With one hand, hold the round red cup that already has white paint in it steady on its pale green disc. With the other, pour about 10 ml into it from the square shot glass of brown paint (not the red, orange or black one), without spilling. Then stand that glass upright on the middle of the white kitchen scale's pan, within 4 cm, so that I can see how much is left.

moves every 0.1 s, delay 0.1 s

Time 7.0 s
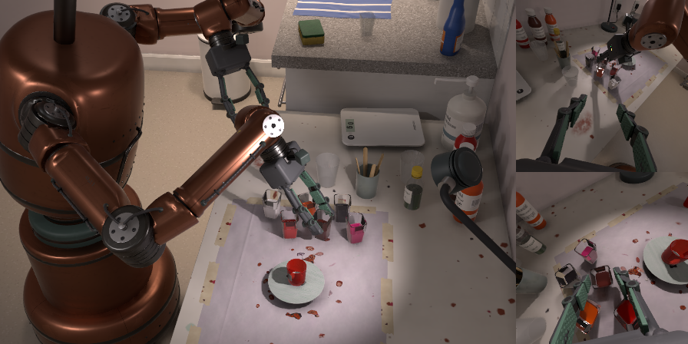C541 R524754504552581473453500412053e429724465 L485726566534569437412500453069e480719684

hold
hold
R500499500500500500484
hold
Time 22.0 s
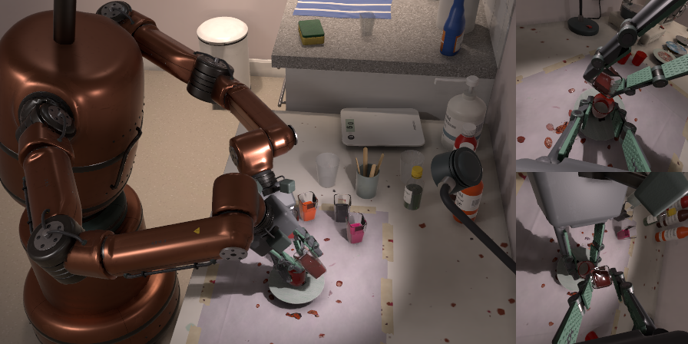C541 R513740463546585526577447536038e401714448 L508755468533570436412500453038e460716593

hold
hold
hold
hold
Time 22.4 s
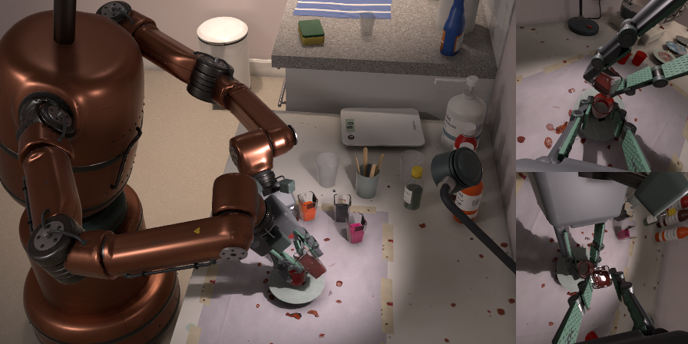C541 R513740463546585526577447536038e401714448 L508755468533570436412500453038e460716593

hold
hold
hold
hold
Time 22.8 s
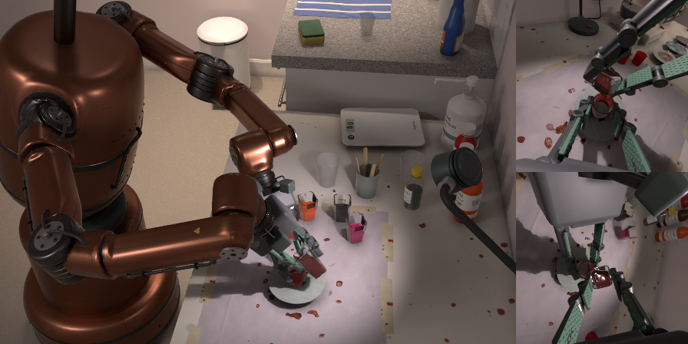C541 R513740463546585526577447536038e401714448 L508755468533570436412500453038e460716593

hold
hold
hold
hold
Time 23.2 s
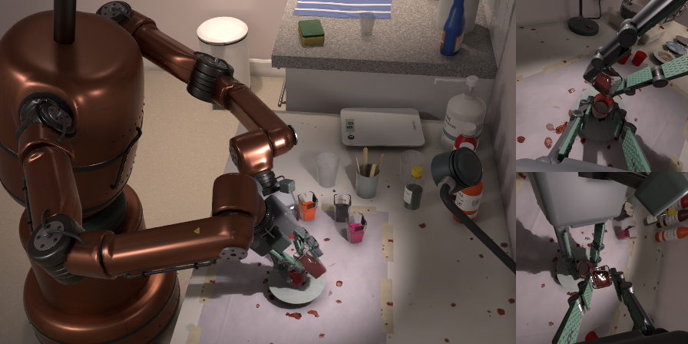C541 R513740463546585526577447536038e401714448 L508755468533570436412500453038e460716593

hold
hold
hold
hold
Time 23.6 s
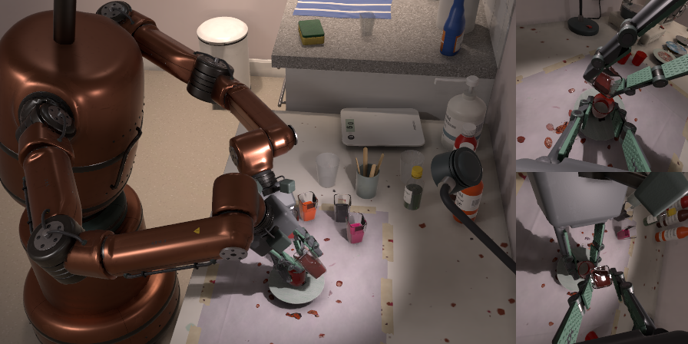C541 R513740463546585526577447536038e401714448 L508755468533570436412500453038e460716593

hold
hold
hold
hold
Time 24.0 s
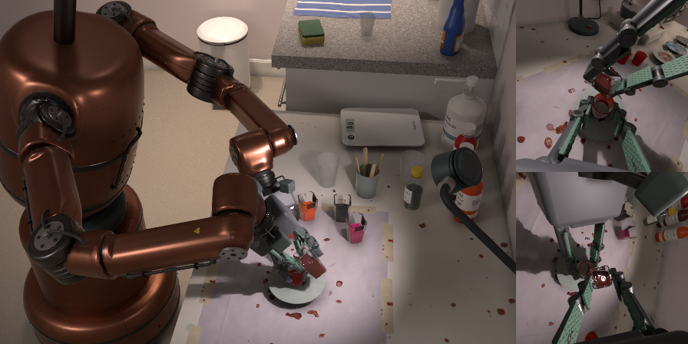C541 R513740463546585526577447536038e401714448 L508755468533570436412500453038e460716593

hold
hold
hold
hold
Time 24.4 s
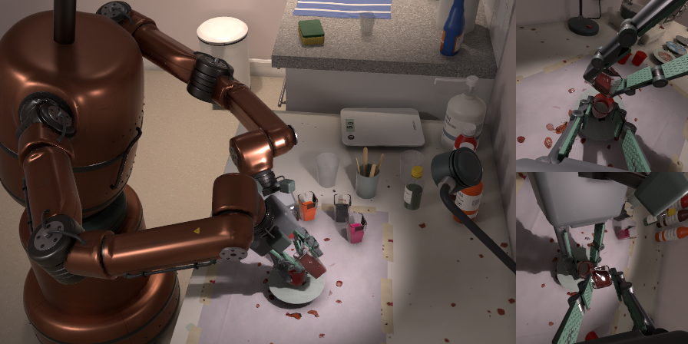C541 R513740463546585526577447536038e401714448 L508755468533570436412500453038e460716593

hold
hold
hold
hold
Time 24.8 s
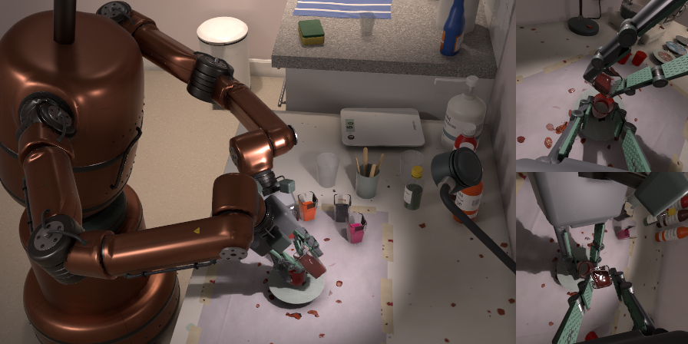C541 R513740463546585526577447536038e401714448 L508755468533570436412500453038e460716593

hold
hold
hold
hold
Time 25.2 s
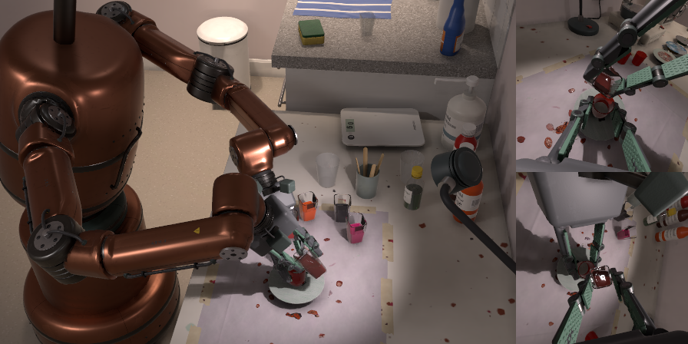C541 R513740463546585526577447536038e401714448 L508755468533570436412500453038e460716593

hold
hold
hold
hold
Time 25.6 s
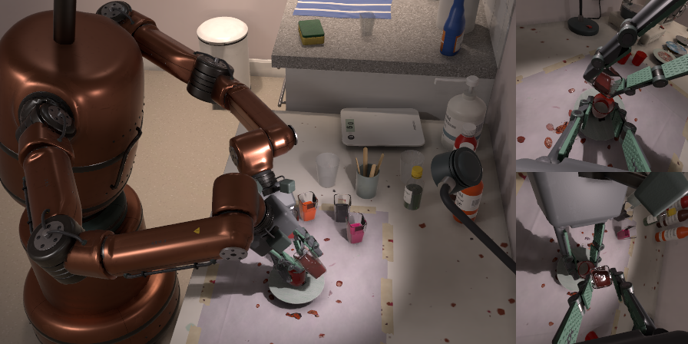C541 R513740463546585526577447536038e401714448 L508755468533570436412500453038e460716593

hold
hold
hold
hold
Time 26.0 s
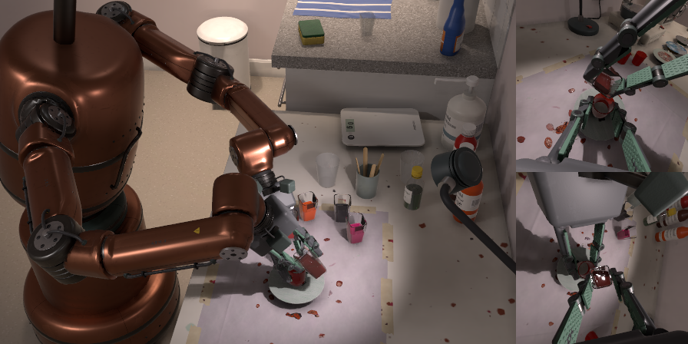C541 R513740463546585526577447536038e401714448 L508755468533570436412500453038e460716593

hold
hold
hold
hold
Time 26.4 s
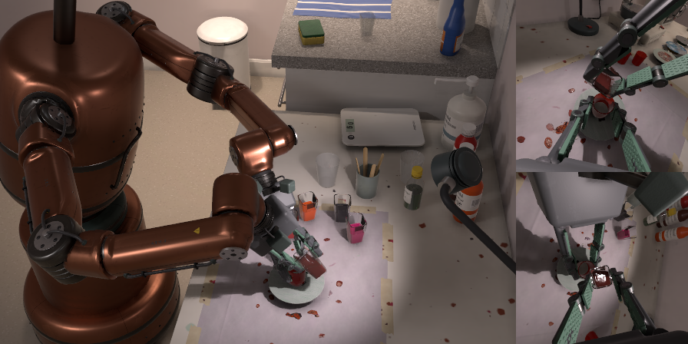C541 R513740463546585526577447536038e401714448 L508755468533570436412500453038e460716593

hold
hold
hold
hold
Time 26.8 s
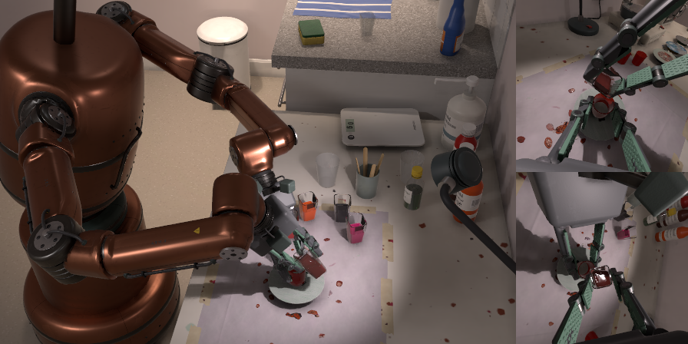C541 R513740463546585526577447536038e401714448 L508755468533570436412500453038e460716593

hold
hold
hold
hold
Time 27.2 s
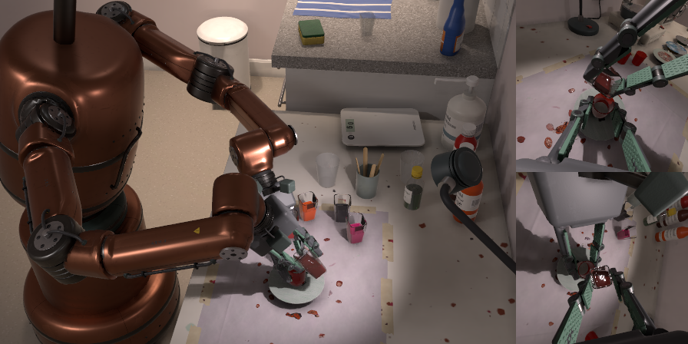C541 R513740463546585526577447536038e401714448 L508755468533570436412500453038e460716593

hold
hold
hold
hold
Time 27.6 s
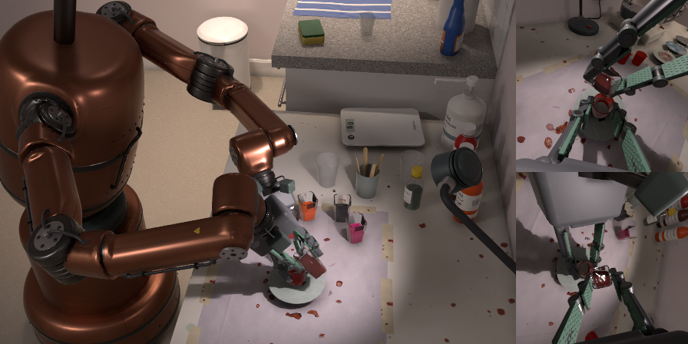C541 R513740463546585526577447536038e401714448 L508755468533570436412500453038e460716593

hold
hold
hold
R499499500499500497500
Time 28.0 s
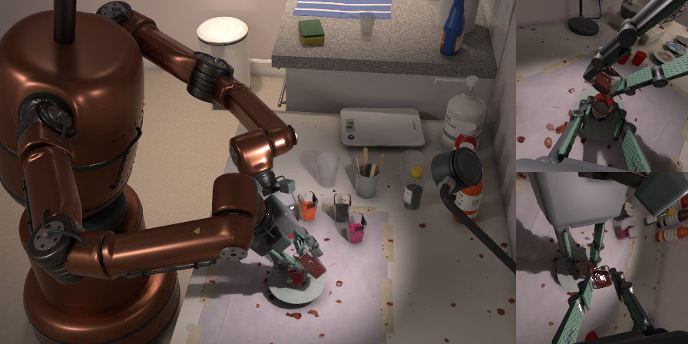C541 R513740463546585526577447536038e401714448 L508755468533570436412500453038e460716593

R498499501498500494500
R497499501496500490500
R496499503494500487500
R496498503493500485500
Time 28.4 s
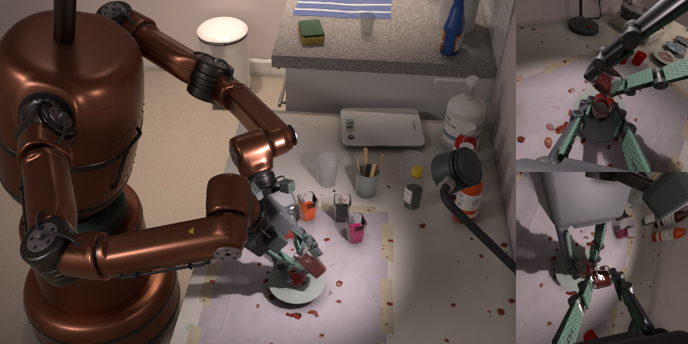C541 R512740463552582524574443537038e396714447 L508755468533570436412500453038e460716593

R496498503493500485500
R497497502493500485500
R497498502493500485500e469500496
R498498502494499487500
